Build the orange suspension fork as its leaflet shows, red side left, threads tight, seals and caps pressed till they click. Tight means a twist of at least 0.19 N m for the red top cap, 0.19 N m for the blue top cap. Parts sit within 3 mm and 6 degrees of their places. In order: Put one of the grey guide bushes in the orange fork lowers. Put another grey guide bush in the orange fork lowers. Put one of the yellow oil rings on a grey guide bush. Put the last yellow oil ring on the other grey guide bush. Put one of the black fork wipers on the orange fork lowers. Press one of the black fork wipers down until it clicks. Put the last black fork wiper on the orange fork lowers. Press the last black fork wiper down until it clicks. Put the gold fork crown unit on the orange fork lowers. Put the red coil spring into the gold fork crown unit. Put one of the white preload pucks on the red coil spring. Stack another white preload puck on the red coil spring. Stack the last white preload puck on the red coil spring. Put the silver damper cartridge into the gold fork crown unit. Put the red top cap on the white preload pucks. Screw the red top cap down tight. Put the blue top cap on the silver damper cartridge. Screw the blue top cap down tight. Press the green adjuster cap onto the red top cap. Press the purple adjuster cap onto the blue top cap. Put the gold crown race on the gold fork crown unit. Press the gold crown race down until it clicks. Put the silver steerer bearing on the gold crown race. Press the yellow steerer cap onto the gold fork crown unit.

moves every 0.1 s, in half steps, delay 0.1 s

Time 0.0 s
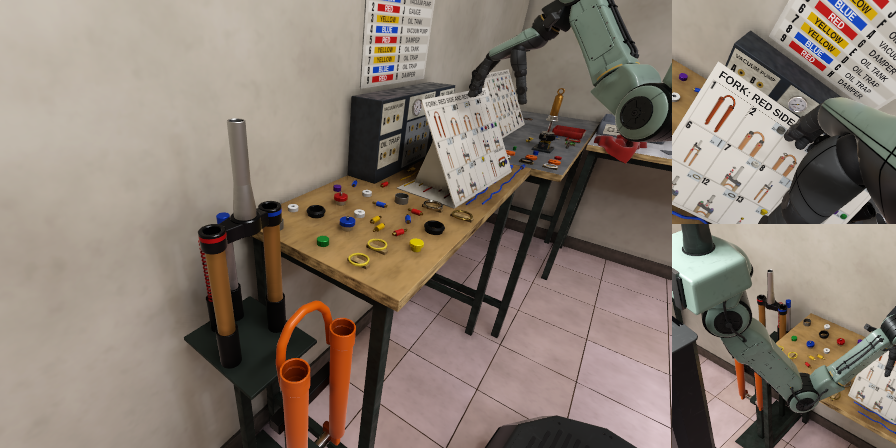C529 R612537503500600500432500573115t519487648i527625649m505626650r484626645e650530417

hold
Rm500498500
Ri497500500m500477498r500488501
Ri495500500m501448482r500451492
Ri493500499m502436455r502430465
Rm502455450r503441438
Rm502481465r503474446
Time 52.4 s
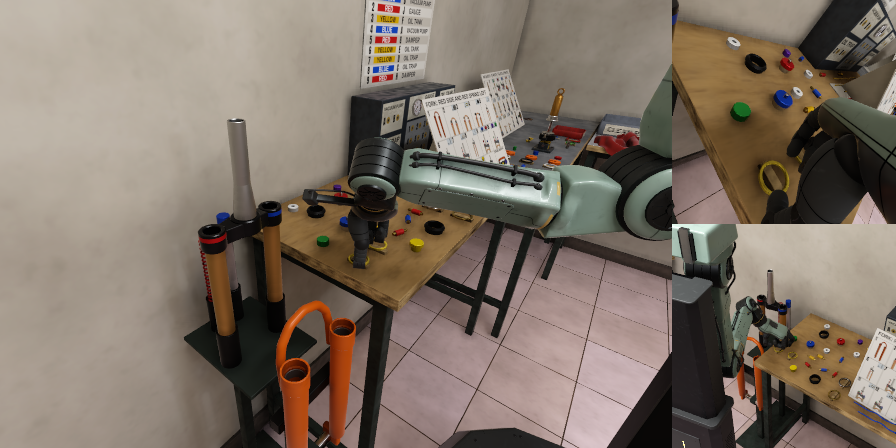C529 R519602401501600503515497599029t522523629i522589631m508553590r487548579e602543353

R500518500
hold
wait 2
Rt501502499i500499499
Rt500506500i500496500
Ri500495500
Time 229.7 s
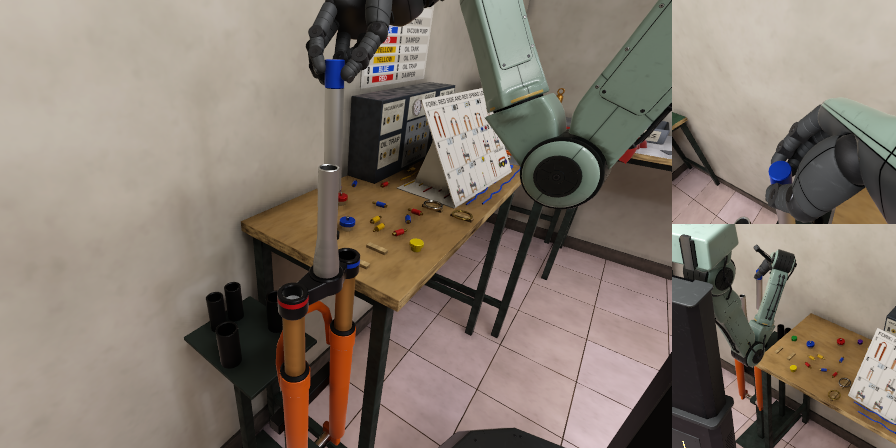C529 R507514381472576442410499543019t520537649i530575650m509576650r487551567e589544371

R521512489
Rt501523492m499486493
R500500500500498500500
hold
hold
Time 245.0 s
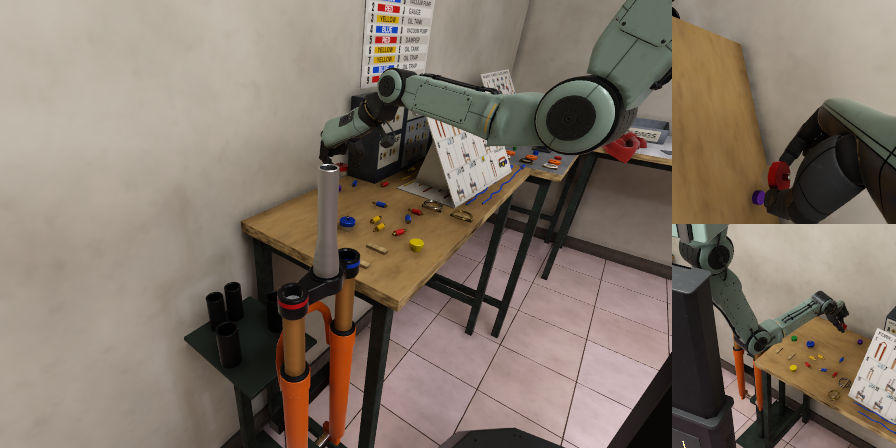C529 R509579472507587549401500515018t519531648i520582650m509554575r487551567e590525377

hold
R501498497
R498488467
R496474429
R495464407
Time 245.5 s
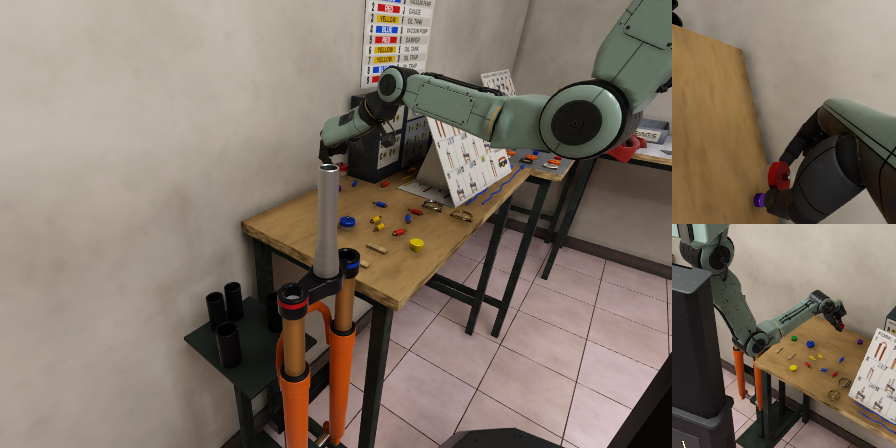C529 R509577467507587549401500515018t519531648i520582650m509554575r487551567e591526375

R493462399
R489464399
R483466400
R476472401
R471476400
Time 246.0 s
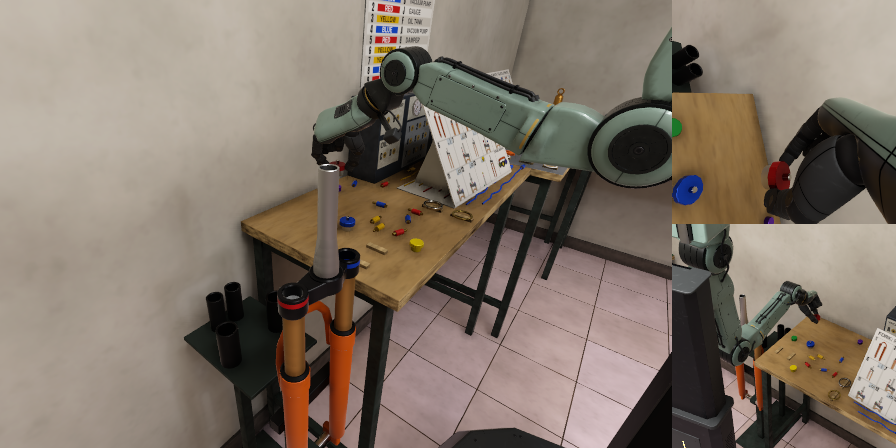C529 R505567437507586550401499515018t519531648i520582649m509554575r487551567e600530359

R466480398
R461482398
R459488402
R457492403
R454496402
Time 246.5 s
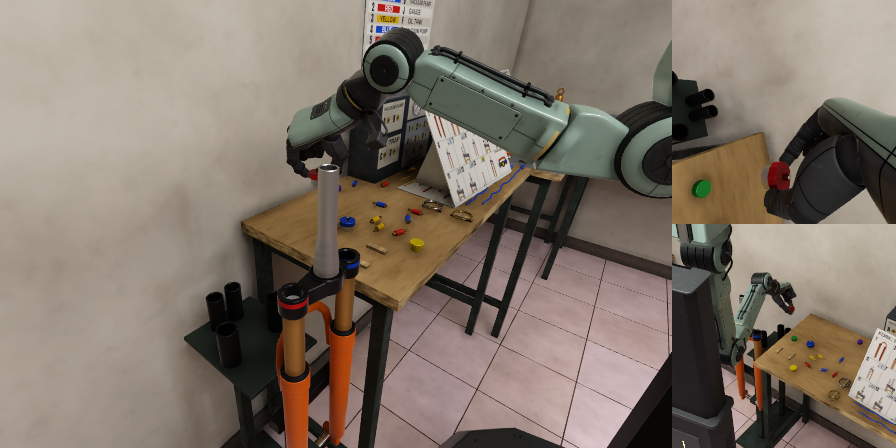C529 R494563409508586550401500515018t519531648i520582649m509554575r487551567e600530355

R454498402t503517495r500501500
R456502401
R457506403
R459510404
R467518400
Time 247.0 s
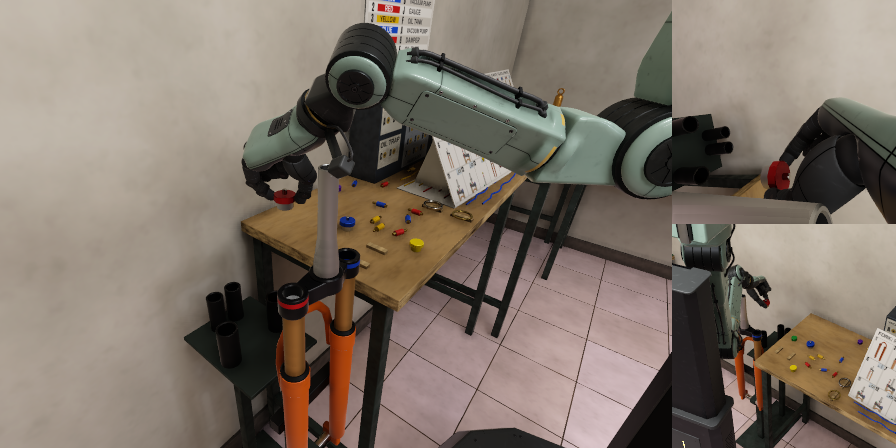C529 R481564382508586550401500516018t521532648i520582650m509554575r487552567e592529352

R483526400
R502534403
R528536421
R551536443
R551532452
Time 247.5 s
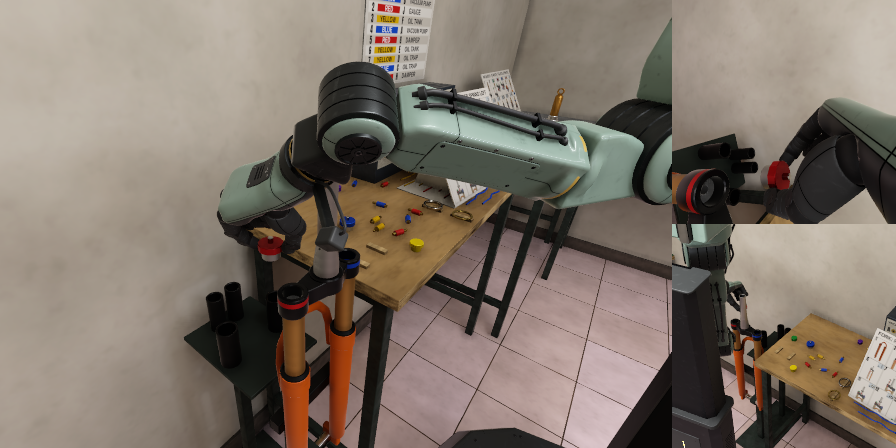C529 R485573358507586550401500515017t521532648i520582650m509554575r487552567e595529348

R536526453
R517514468
hold
R500502500
hold
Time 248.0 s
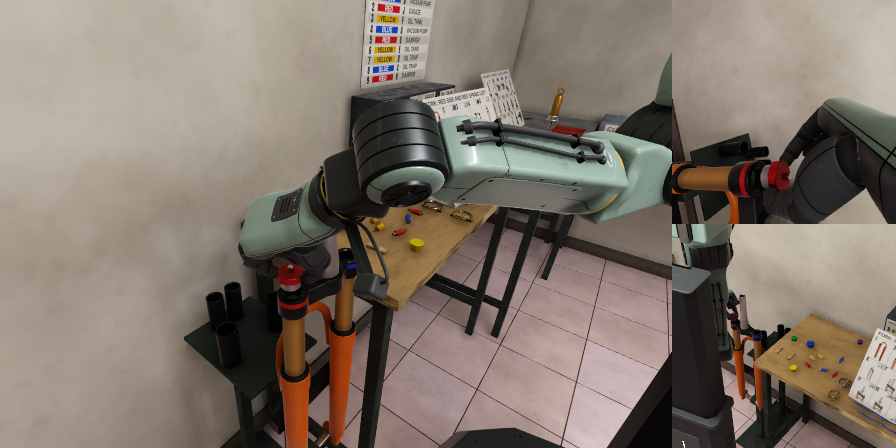C529 R489576351507587549401500515018t521532648i520582650m509554575r487552567e598530348

hold
hold
hold
hold
hold
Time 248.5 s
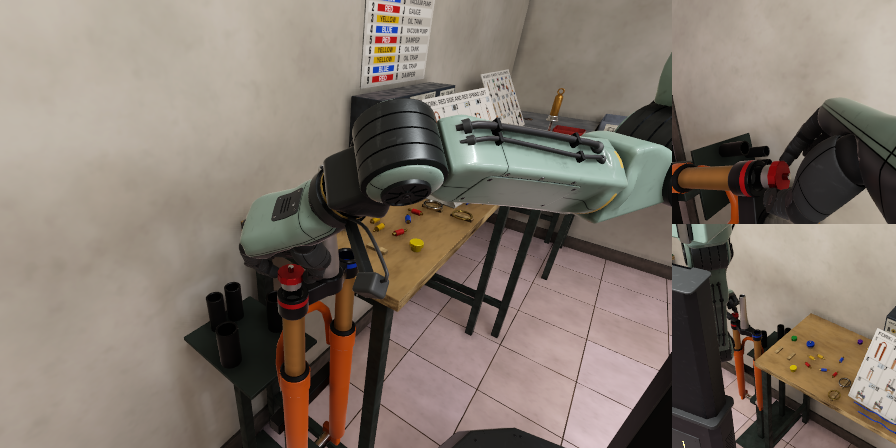C529 R490576351507587549401500515018t521532648i520582650m509554575r487552567e598530348

Rt501517496
hold
hold
R501506497
R504514495
R504516498
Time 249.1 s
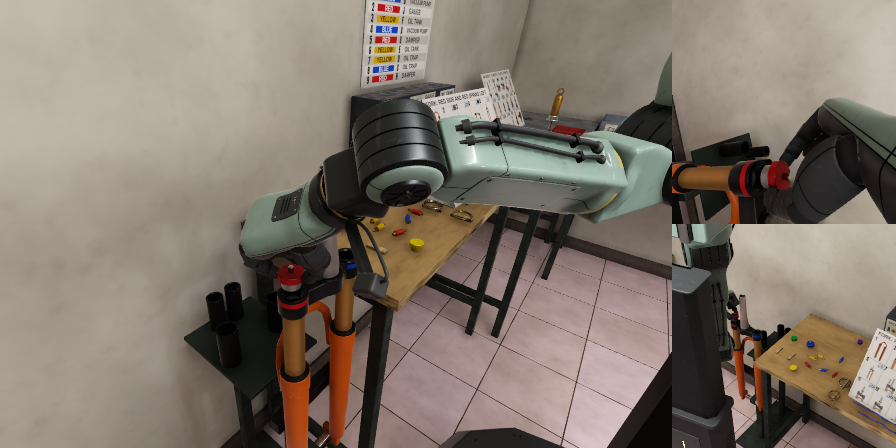C529 R490577351507587549401500515018t520532648i520582650m509554575r487552567e598530348

R502514499
R500512500
R500512500
R500510500
R501508497
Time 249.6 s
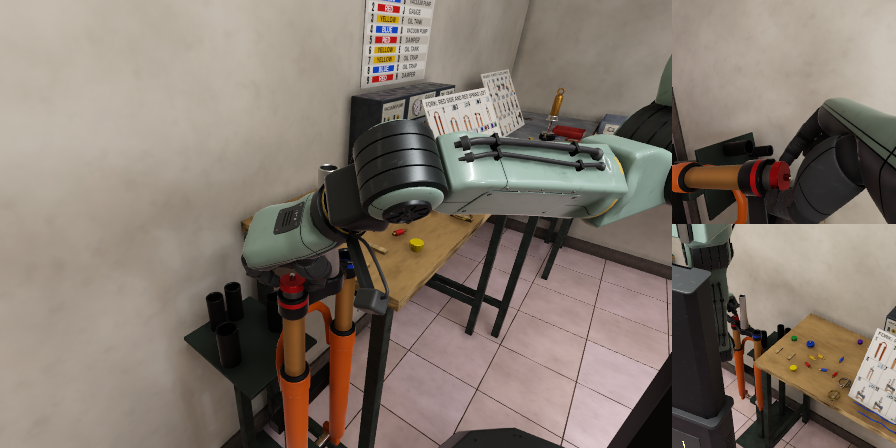C529 R490581351507587549401500515017t519532648i520582650m509554575r487552567e598530348

hold
R500500500
hold
hold
R499498498500512500500
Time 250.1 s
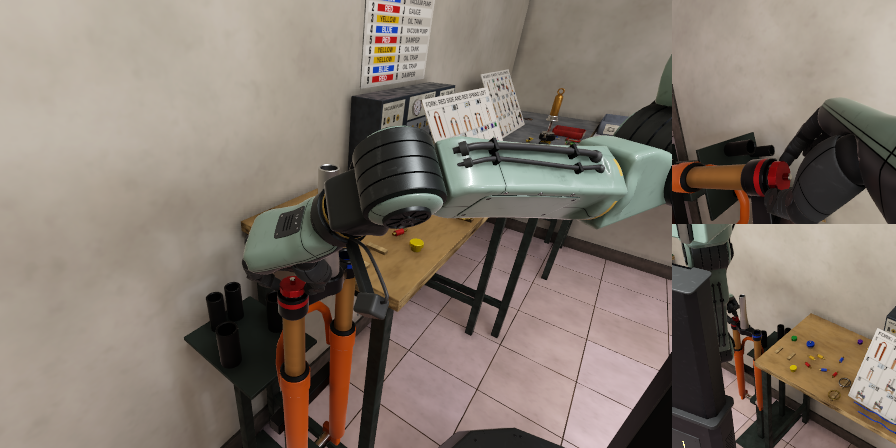C529 R490582351507587549401500515017t519532648i520583650m509554575r487552567e599530348

R497498499500528500500
R493500499499554498500
R491500500501578497500
R489500501502584499500
R490500503500582500500
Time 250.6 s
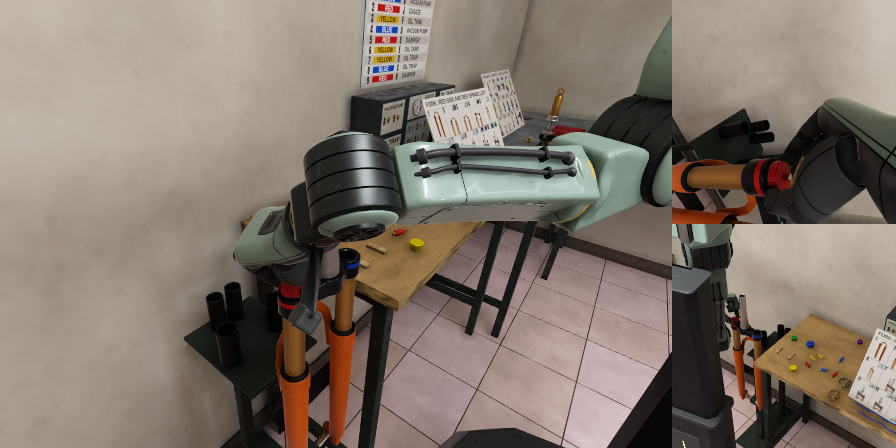C529 R490582351526587542415500552017t519532648i520583650m509554575r487552567e584527343

R493498504499580498500
R494498506499576498500
R494498506499572498500
R494500506499568498500
R494500506499566498500
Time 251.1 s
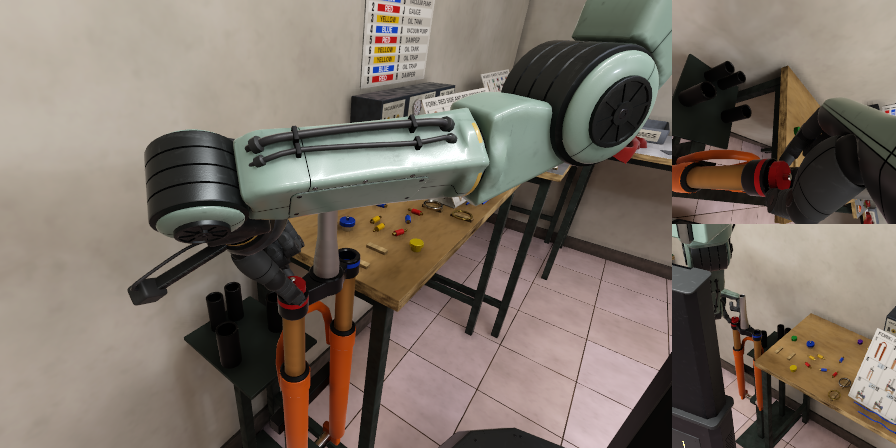C529 R489582351548587511479500598017t519532648i520583650m509554575r487552567e550510337

R497498504499548498500
R498498501500520500500
hold
Rt504516496
hold
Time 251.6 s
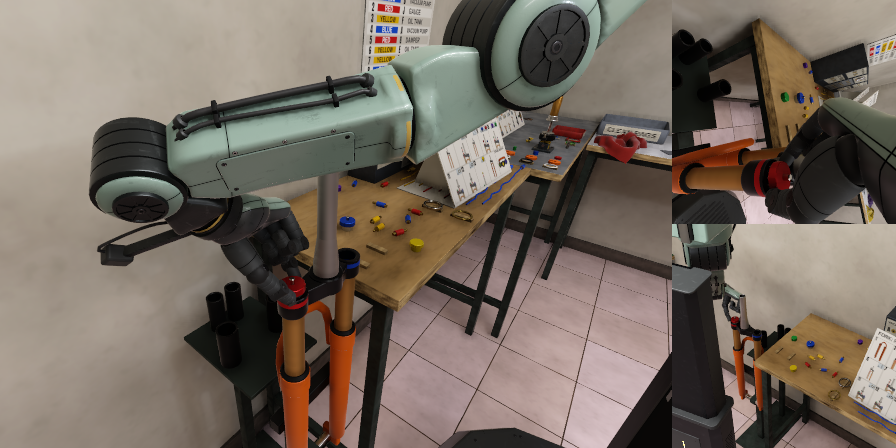C529 R489582352550587498507499600017t519532648i520583650m509554575r487552567e542504338

hold
R498496501497496499500t502509498i501491498
R499492503497488499500t500501500i500499500
R499492498498466501500t499500500i500501500
R502496495500442500500t498500500
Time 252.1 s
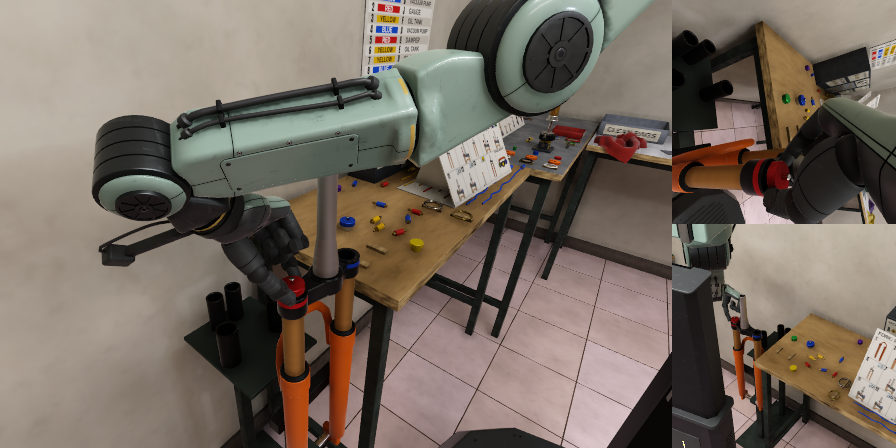C529 R489581352550586499502500600019t521531649i520583650m509554575r487552567e544505338

R505500493500432500500t499500500i500500499
R507500492501428502500t499500500i500501500
R506502494501424502500t499499499i500501500
R507504496500420500500i500501500
R509502495500416500500
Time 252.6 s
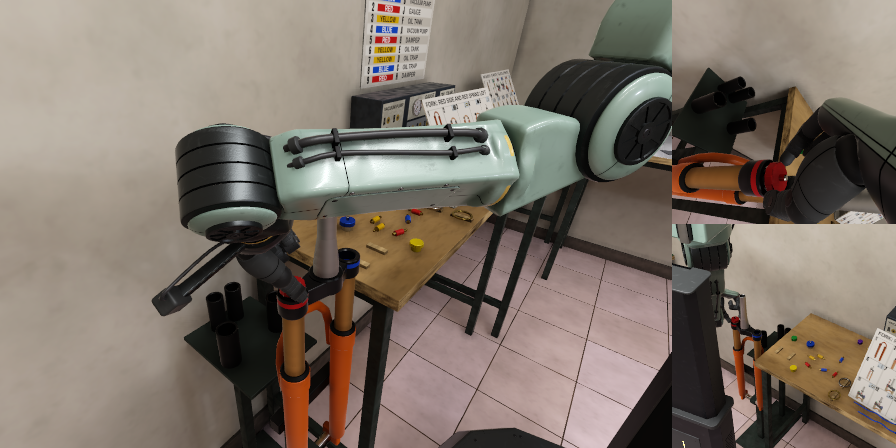C529 R489580351539587531437500577022t519529648i520585650m509554575r487552567e573523339

R509502495500414500500i500499500
R511502499501418502500
R512502501499422503500
R509502500498428501500
R507502501500438500500t500499500m500499502r500499502
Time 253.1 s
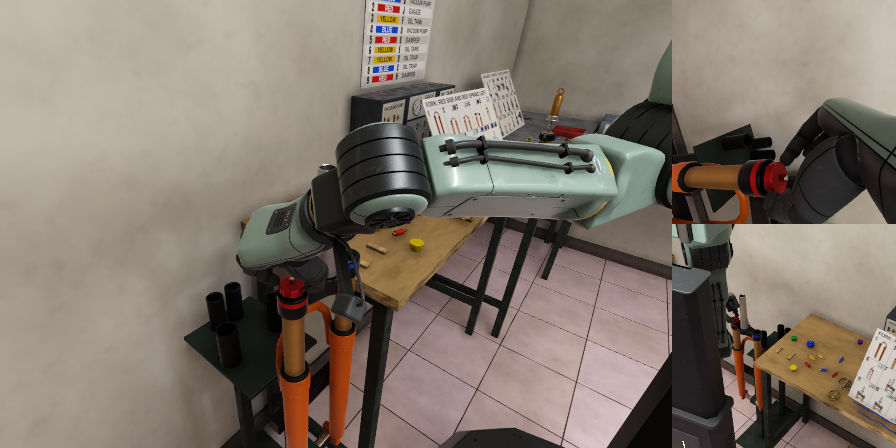C529 R490580351506587550401501511022t519529648i520585650m509554575r487552567e601530349

R505502502498446501500
R505502502498450501500
R503500501499464503500m500500504r500499503
R501500502m500500507r500499506
Rt501499501i500501501m499500507r500499507
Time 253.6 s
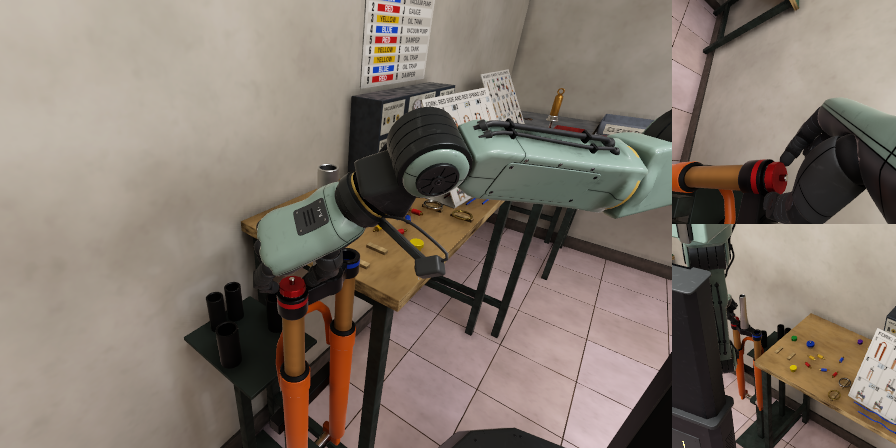C529 R490580351485586548405500469022t519528648i520585650m509553578r487550570e611531352

Ri500501500m499500507r500499506
Rm500500503r500499504
Rm500500503r500499503
Rt500503500i500498500m500500503
R500500500500502500500t500505500i500496500r500500501
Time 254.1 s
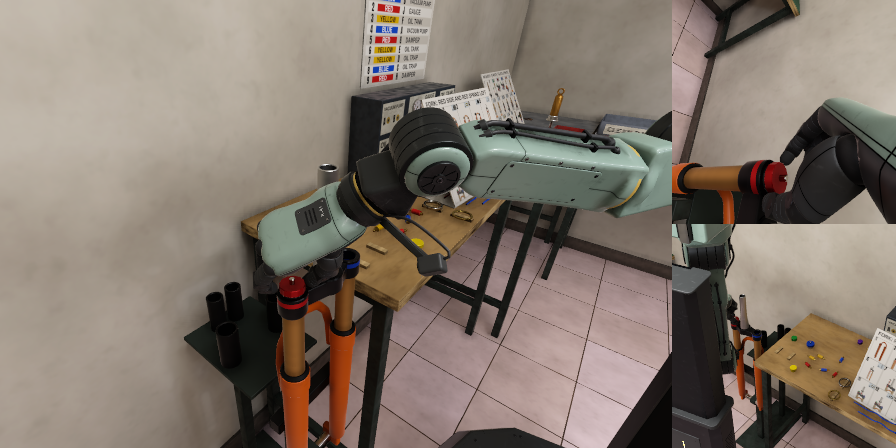C529 R490581351484587547405500468023t520527649i520586650m508552587r487548579e611531352

R499500498500506500500t500505500
R499500498500514500500t499500500i500496500
R497500499500524500500t501508498i501494499
R495500498500540500500t502520495i502482496m500500497r500500497
R493500499500554500500t504531490i505472491m500500496r500500496
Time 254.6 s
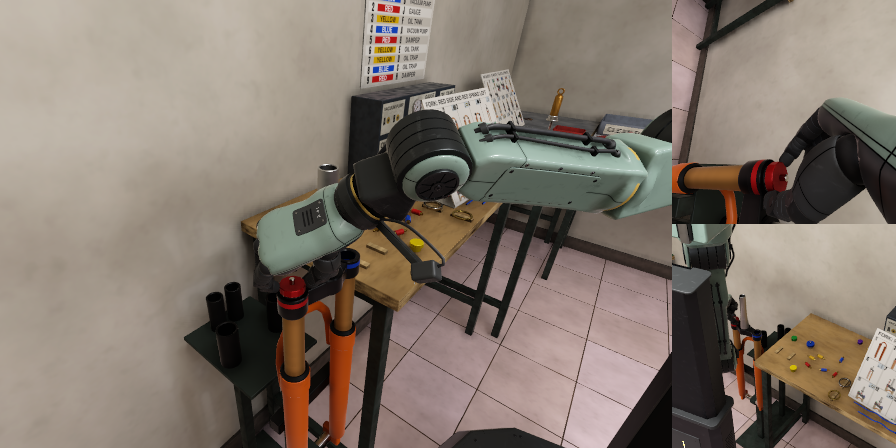C529 R490581351489587549402500479019t519530649i520583650m508552589r487548580e609531351

R493500499502560499500t504532489i505470489
R493500499501568497500t504533489i505470489m500500496r500500496
R491500500499578498500t504532490i504471490m500500496
R490500503500584500500t504531490m500500496r500500497
R491500505502586499500t504529491i504474492m500500496r500501497
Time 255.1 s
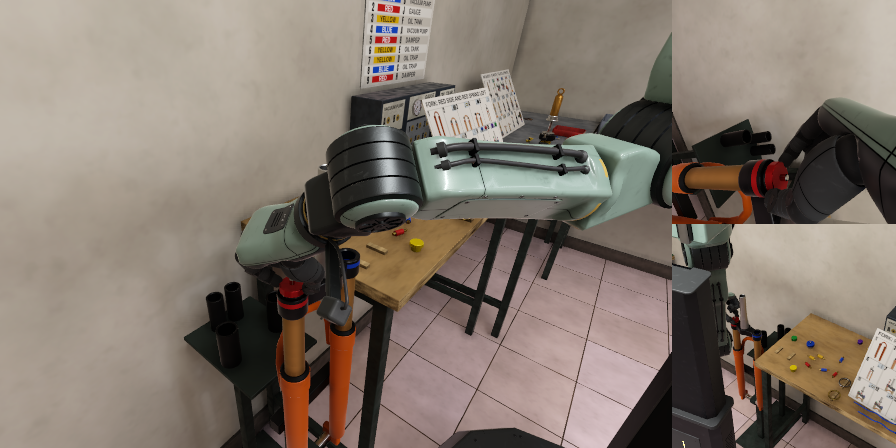C529 R490581351519587545408500539016t519532648i521581650m508552583r487548574e589528345

R492498507501586497500t504524493i503478494m500500496r500501497
R495498507499582498500t504522494i502480495m500500496r500501497
R495500507499578498500t504520495i502481495m500501497r500501497
R498498508499574498500t503519495i502483495m500501498
R499498507499572498500t503518496i502484496m500501499r500502498
